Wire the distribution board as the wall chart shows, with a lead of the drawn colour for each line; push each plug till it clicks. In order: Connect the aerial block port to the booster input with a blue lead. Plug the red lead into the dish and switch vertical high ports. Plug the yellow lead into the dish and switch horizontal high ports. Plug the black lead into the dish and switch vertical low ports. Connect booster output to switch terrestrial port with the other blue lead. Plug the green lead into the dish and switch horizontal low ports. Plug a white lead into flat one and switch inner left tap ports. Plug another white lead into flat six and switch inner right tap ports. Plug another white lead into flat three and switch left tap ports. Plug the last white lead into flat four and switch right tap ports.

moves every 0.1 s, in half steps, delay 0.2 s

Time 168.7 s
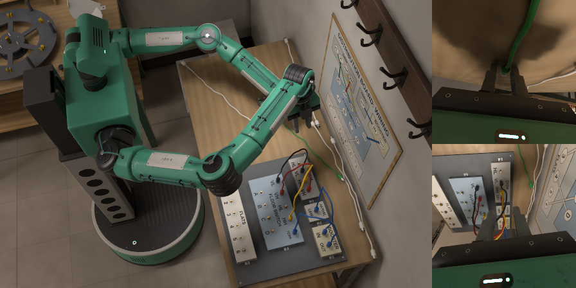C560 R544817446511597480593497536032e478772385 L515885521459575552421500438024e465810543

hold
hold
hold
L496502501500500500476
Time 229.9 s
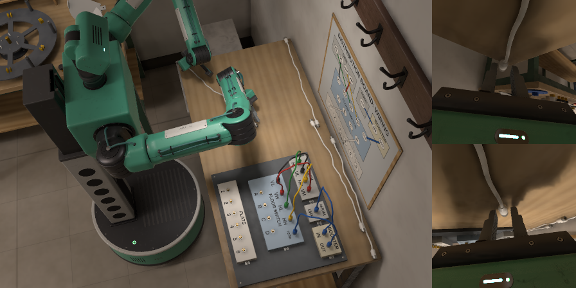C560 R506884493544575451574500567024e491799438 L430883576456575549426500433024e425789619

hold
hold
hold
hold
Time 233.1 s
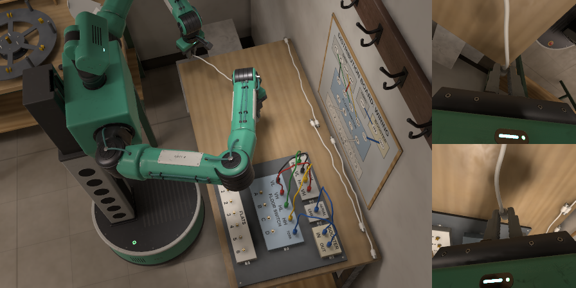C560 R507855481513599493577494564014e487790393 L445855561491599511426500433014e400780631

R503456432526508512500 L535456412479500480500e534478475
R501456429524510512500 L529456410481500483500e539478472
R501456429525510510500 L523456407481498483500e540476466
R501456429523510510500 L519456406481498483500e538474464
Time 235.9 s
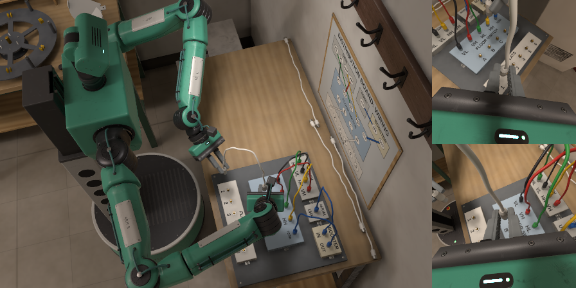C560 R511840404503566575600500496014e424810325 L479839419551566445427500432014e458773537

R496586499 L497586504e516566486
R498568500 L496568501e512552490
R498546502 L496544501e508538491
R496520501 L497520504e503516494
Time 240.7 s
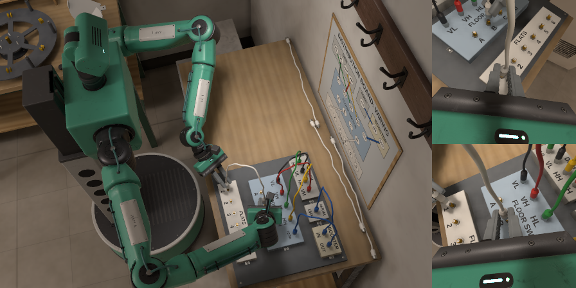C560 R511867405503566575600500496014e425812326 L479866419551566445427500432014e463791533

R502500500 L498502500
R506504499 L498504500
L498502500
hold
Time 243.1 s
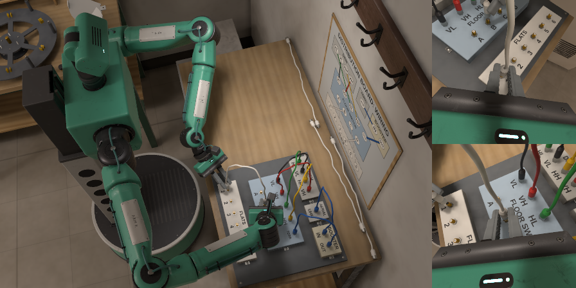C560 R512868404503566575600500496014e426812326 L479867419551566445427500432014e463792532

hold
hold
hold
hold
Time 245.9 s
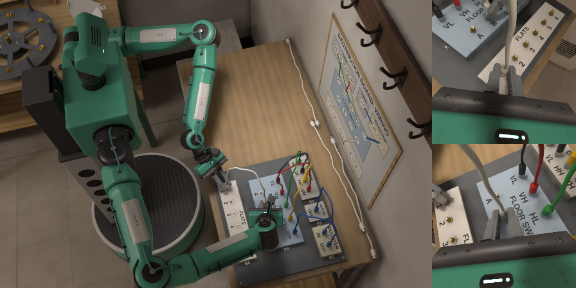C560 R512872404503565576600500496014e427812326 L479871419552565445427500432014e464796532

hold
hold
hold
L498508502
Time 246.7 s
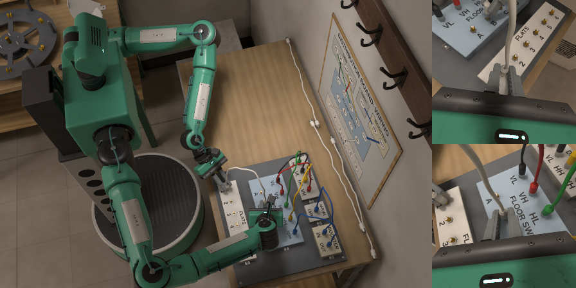C560 R512872404503565576600500496014e427812326 L479871419552565444427500432014e464797532

R498520502 L498526500
R498522502 L498520500
R498522502
L498508502e497488491
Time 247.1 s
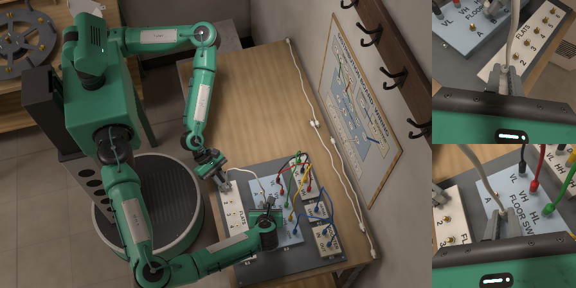C560 R512873404503565576600500496014e428813326 L479873419553564444427500432014e464799532

L498498502
R498510500 L498496502
R498500500
R498498500
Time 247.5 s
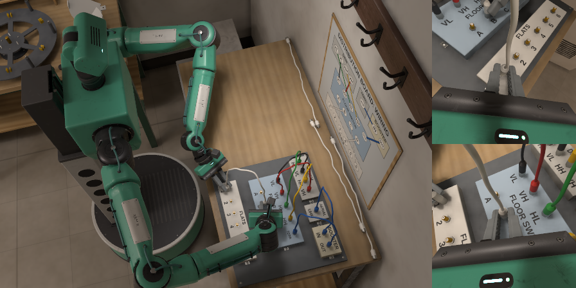C560 R512874404503564577600500496014e428813326 L479873419552565444427500432014e464797532

hold
hold
hold
hold
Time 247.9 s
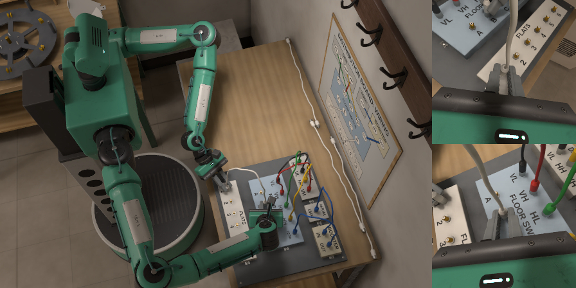C560 R512873404502565576600501496014e428813326 L479873419551566445427500432014e464796532

hold
hold
hold
hold
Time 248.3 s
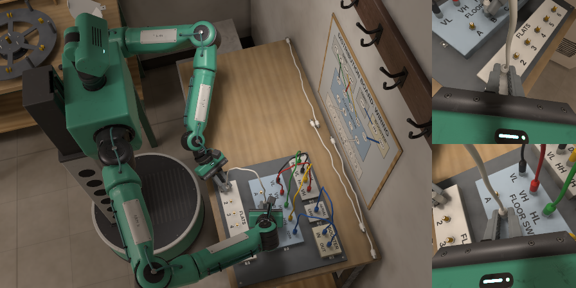C560 R512873404503565576600500496014e428813326 L479873419551566445427500432014e464796532

hold
hold
hold
hold
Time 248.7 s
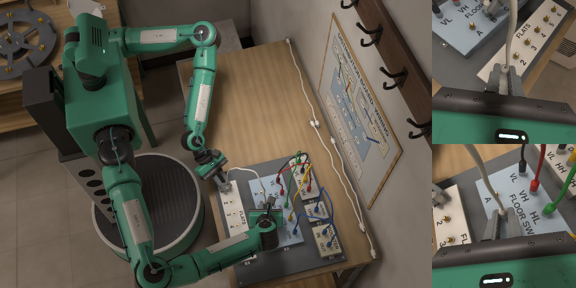C560 R512873404503565576600500496014e428813326 L479873419551566445427500432014e464796532

hold
hold
hold
hold
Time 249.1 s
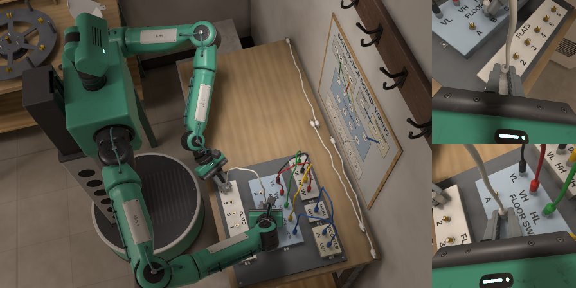C560 R512873404503565576600500496014e428813326 L479873419551566445427500432014e464796532

hold
hold
hold
hold
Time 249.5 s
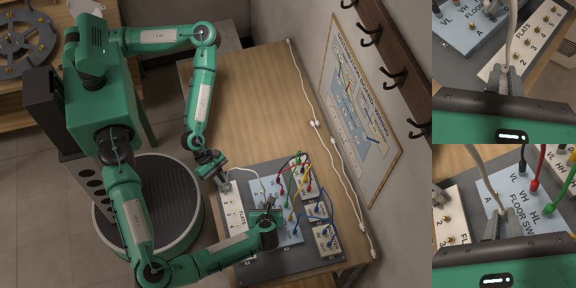C560 R512873404503565576600500496014e428813326 L479873419551566445427500432014e464796532

hold
hold
hold
hold
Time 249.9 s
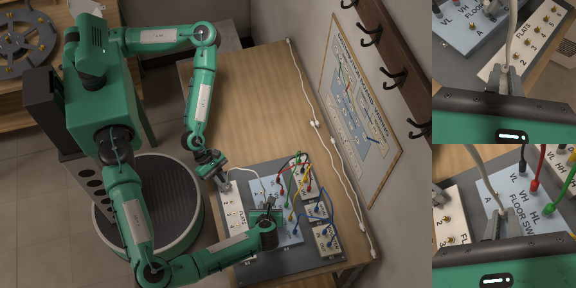C560 R512873404503565576600500496014e428813326 L479873419551566445427500432014e464796532

hold
hold
hold
hold
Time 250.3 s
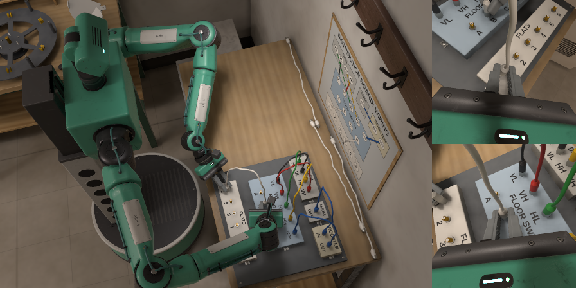C560 R512873404503565576600500496014e428813326 L479873419551566445427500432014e464796532

hold
hold
hold
hold
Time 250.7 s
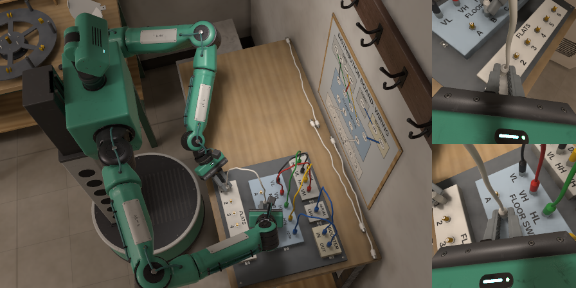C560 R512873404503565576600500496014e428813326 L479873419551566445427500432014e464796532

hold
hold
hold
hold
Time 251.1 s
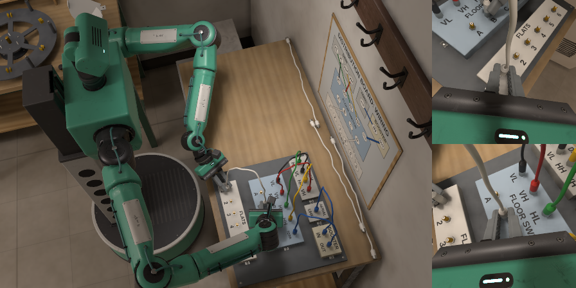C560 R512873404503565576600500496014e428813326 L479873419551566445427500432014e464796532

hold
hold
hold
hold
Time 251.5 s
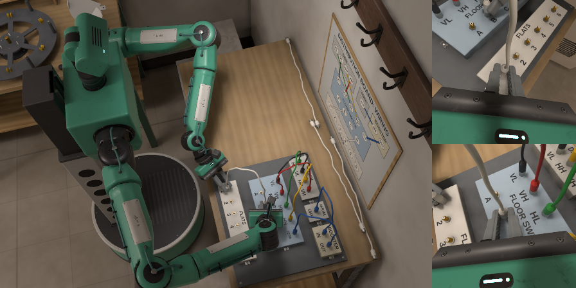C560 R512873404503565576600500496014e428813326 L479873419551566445427500432014e464796532

hold
R498498500498500500518 L498496502500500500518
hold
hold
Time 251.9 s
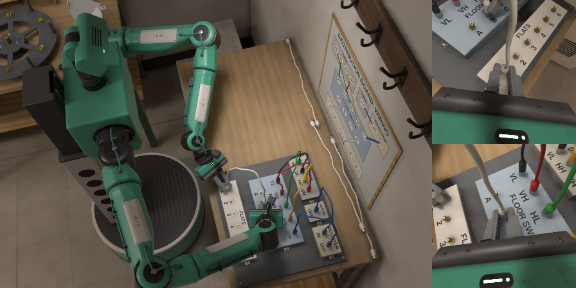C560 R512873404503565576600500496014e428813326 L479873419551566445427500432014e464796532

hold
R498494502 L495496503
R497484491 L488486510
R495474479 L480472521
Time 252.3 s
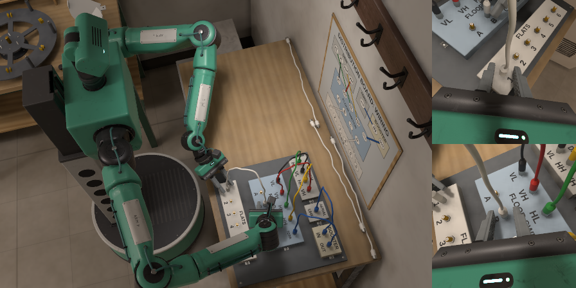C560 R512874404503566575600500496032e428813326 L479873419551566445427500432032e464796532

R495460467 L470456532
R497450459 L463444541e494456536
R497442457 L465446551502502500500e490448539
R496434461 L476452561506502501500e486444548
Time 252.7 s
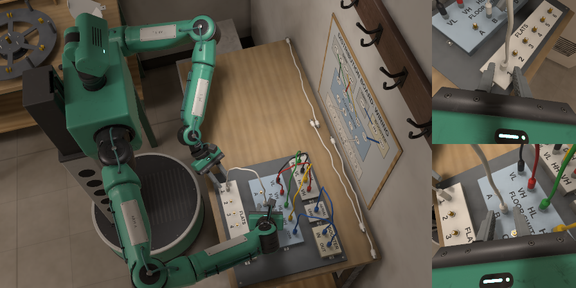C560 R512868399503566575600500496032e425812325 L476867423551566445427500432032e463792536

R498428475496498499500 L500472575514504502500e481440554
R502422490494498497500 L521492584520506503500e478440557
R505418505492498497500 L534504591524508504500e475442553
R506414515490498498500 L538508591525510506500e470442546
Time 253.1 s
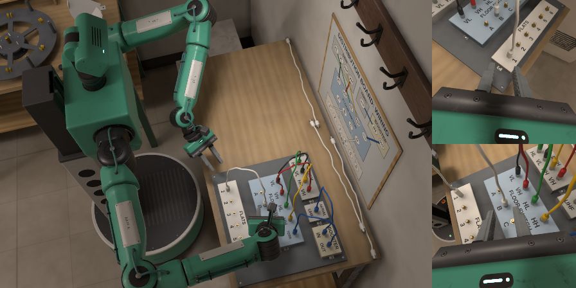C560 R511855391503567575600500497032e420811324 L471858436550569448425503433032e460779547

R505416521490496498500 L538508591525508506500e469444540
R506420525488496496500 L537506593526508504500e469448531
R509430534485496495500 L539506594526508504500e469454527
R510442540481494495500 L539508594525508506500e473464526
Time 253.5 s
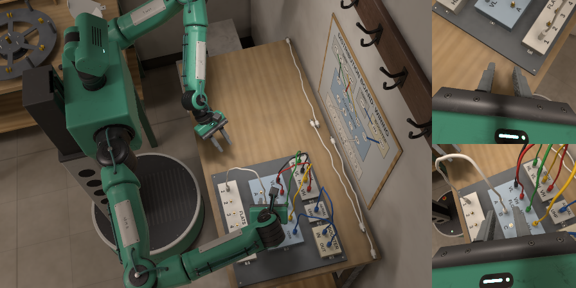C560 R513836393502571570600498499032e424809325 L480859456544580458421512440032e454767558

R514454549477494494500 L539508594525508506500
R517466557475492494500e562472530 L539506594526508504500
R516476561473492493500e569468538 L539506596526508504500
R517482559471492493500e568468542 L537506595525510506500
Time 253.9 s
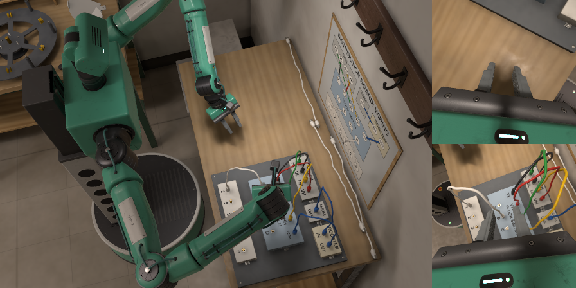C560 R516823401503581559600494503032e434806329 L489861477538588471417519448032e448759565

R519484560471492493500 L537506593525510506500
R519486560471492491500 L537506593528508505500
R519490560471492491500 L537506593526508504500e501522533
R519492560471490493500 L538504591526508504500e501534541
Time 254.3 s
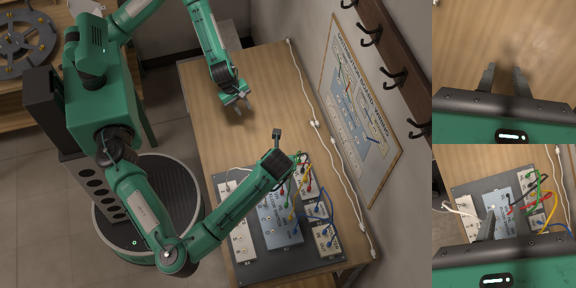C560 R520819415504592540599491511032e449799338 L498863498533594486412525458032e445759574

R518494562471490493500 L539504594526508504500e503542541
R518498562471492491500 L539504594526508504500e504542537
R519500560471492491500 L539502594526508504500e504530527
R517504557471492493500 L539502594526508504500e504536527
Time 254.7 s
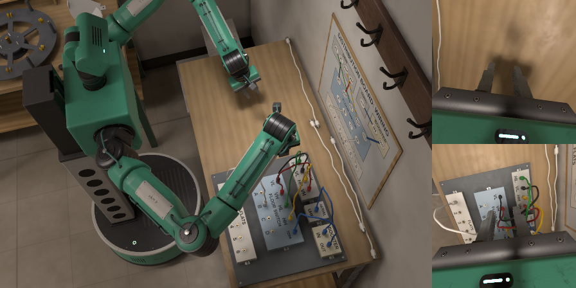C560 R525818428507598519597489521032e462792350 L507864518529596503409528469032e445765583

R517512557471492493500 L539504594526510504500e507538521
R521524560471492491500 L539504594526508504500e504542525
R520534562471490491500 L541502594526508504500e505536517
R518544562471490493500 L539502594524508504500e506534513
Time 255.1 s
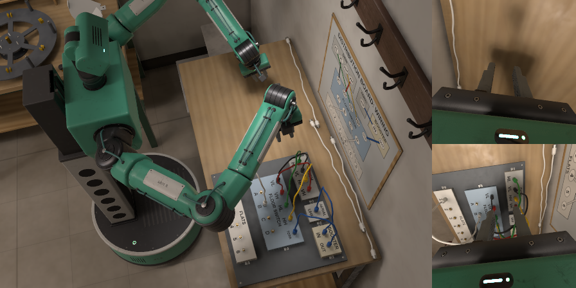C560 R530820441512599497595489529032e473786366 L516865539526595520406529482032e445772589

R519550560471492493500 L540500592526508502500e506536513
R519554560471492491500 L540502592526508502500e509532506
R519556560471492491500 L542502592526510504500e509538508
R519556558471492491500 L540500592526510504500e509538506
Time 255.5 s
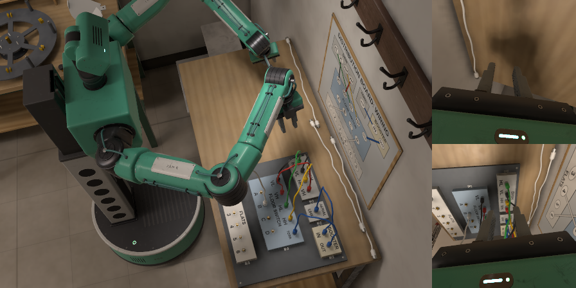C560 R535830454519595475592492538032e482784384 L526866560524590536404528493032e445780594

R519554558471490491500 L540504592526508504500e511530496
R517554557473490493500 L540504590524508504500e512544500
R516552551477492494500 L537512581522508504500
R515550545479494494500 L533520572520506501500
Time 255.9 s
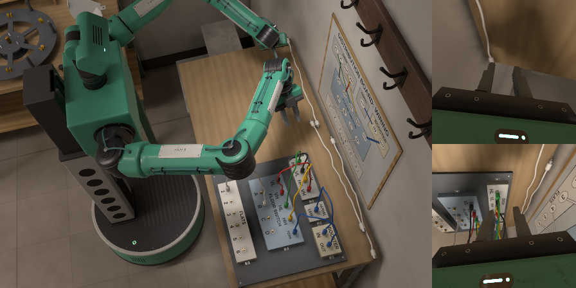C560 R540843468527586456589495545032e489786406 L535867581523583551403524505032e447786595

R509544530485496495500 L523524546516506501500e513544492
R504538515492498497500 L511526522e511546498
R499522504498498498500 L503518507504502499500e507532497
hold
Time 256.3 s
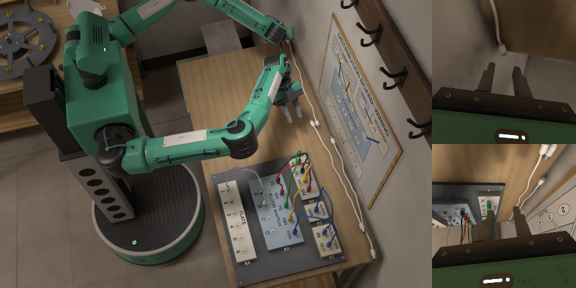C560 R543854478532576444587500550032e491792423 L543872597524575562403520513032e449795595

L497498495500500500500
hold
hold
hold
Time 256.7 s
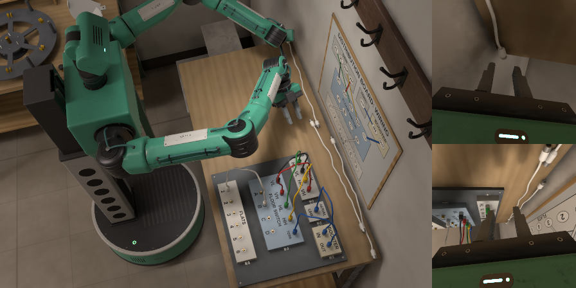C560 R543857478533576443586500550032e491794425 L543874598525574563403520514032e449799595

L498498498
R497498495 L499498496
hold
hold
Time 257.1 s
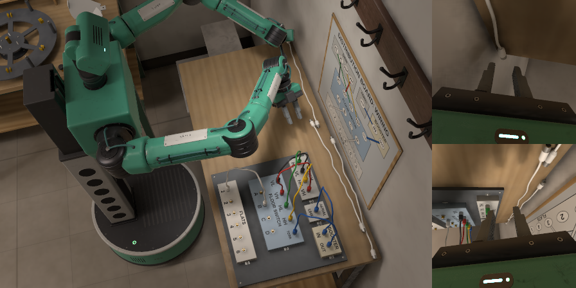C560 R543857479533576444586500551032e491794425 L543875598524574563403520514032e449799595

R498498498
hold
hold
hold
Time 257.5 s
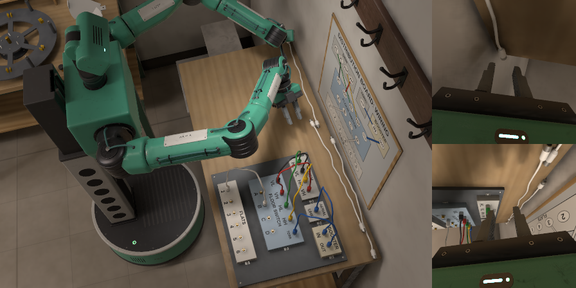C560 R543857478533576444586500551032e491794424 L543875598524574562403520514032e449799595

hold
hold
hold
hold
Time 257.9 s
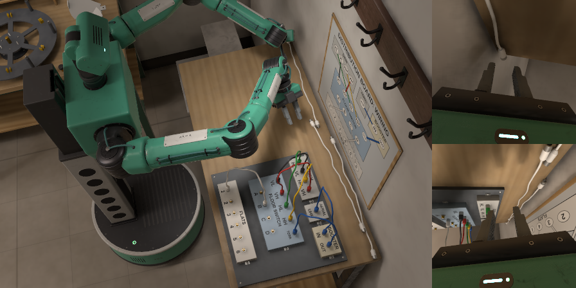C560 R543857478533576444586500551032e491794424 L543875598524574562403520514032e449799595

L505510509502502502496
L513522518
L514528516500502502500
L507528509
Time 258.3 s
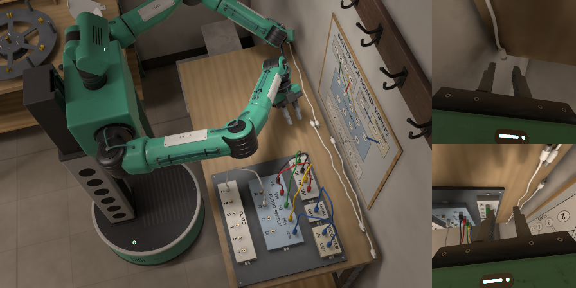C560 R543857478533576444586500551032e491794424 L544876599524574563403519515028e450800595

L504522503
L500518498
L500508498
L498502498
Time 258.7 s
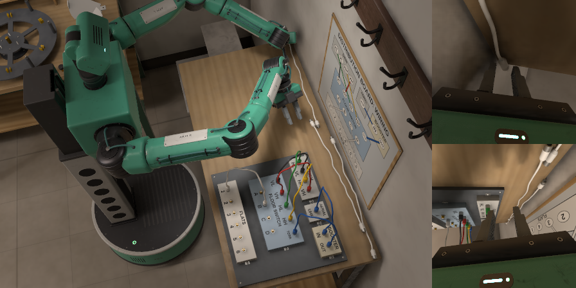C560 R543857478533576444586500551032e491794424 L547883601524574562403518516028e451806593

hold
hold
hold
hold
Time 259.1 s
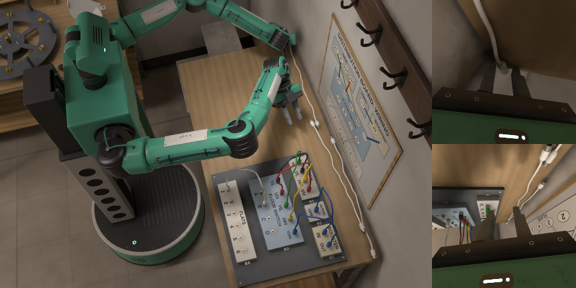C560 R543857478533576444586500551032e491794424 L547884601524574562403518516028e451806593

L498500500
L498502500
hold
hold
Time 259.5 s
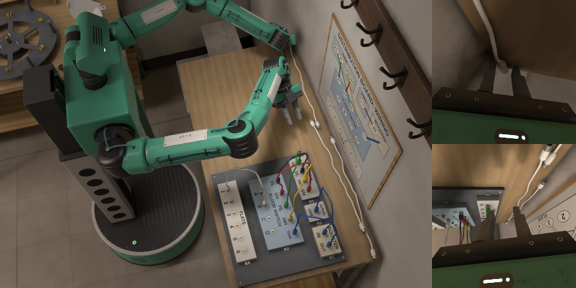C560 R543857478533576444586500550032e491794424 L547884601524574562403518516028e451806593

hold
hold
hold
hold
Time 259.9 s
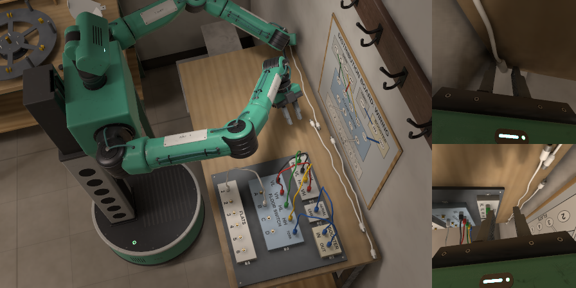C560 R543857478533576444586500551032e491794424 L547884601524574563403518516028e451806593

hold
hold
hold
hold
